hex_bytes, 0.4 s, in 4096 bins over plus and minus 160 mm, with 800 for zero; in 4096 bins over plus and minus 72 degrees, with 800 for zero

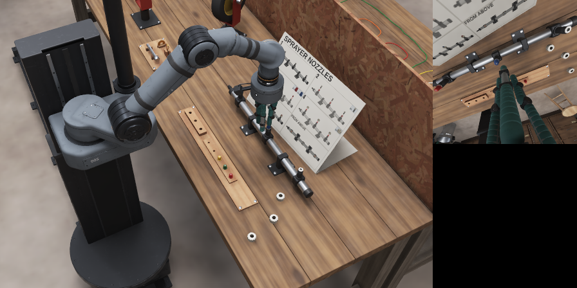R 158 1271 1136, 1 100 0, 72 -1 -69, 26. Base. Camera 1426, 0 77 64, 100 0 0

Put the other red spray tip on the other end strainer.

40381196E7F281C906CC9800800800
